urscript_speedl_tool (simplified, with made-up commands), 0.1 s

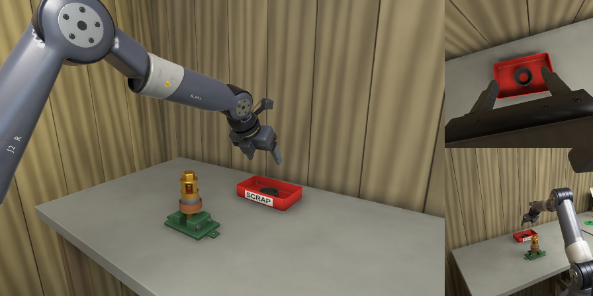R 110 238 748, 39 77 51, 80 -1 -60, 80. Base. Camera 374, -1 27 96, 100 3 0

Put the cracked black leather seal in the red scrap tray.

halt
